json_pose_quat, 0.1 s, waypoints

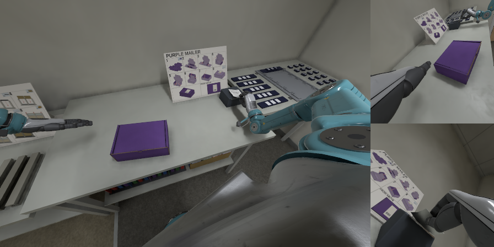R 458 -641 97, 81 -42 -42, 37 -20 91, 0, tips 15 43 123, 17 52 124, 4 51 125. L 600 196 139, -35 -6 -94, -58 79 16, 28, tips 55 -104 74, 26 -140 101, 4 -153 102. Base. Head -33 50. Camera 140 -42 559, 54 -35 -77, -54 -84 0
{"right": {"position": [0.458, -0.641, 0.097], "rotation": [0.460, 0.720, 0.437, 0.281], "gripper": 0.000, "thumb": [0.015, 0.043, 0.123], "index": [0.017, 0.052, 0.124], "middle": [0.004, 0.051, 0.125]}, "left": {"position": [0.600, 0.196, 0.139], "rotation": [0.176, 0.319, -0.931, -0.027], "gripper": 0.028, "thumb": [0.055, -0.104, 0.074], "index": [0.026, -0.140, 0.101], "middle": [0.004, -0.153, 0.102]}, "base": [0.000, 0.000, 0.000], "head": [-0.576, 0.872]}

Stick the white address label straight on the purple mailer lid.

{"right": {"position": [0.456, -0.640, 0.123], "rotation": [0.472, 0.711, 0.433, 0.289], "thumb": [0.018, 0.067, 0.111], "index": [0.020, 0.035, 0.116], "middle": [0.005, 0.041, 0.120]}, "left": {"position": [0.601, 0.196, 0.139], "thumb": [0.056, -0.104, 0.075], "index": [0.026, -0.143, 0.097]}, "head": [-0.571, 0.872]}
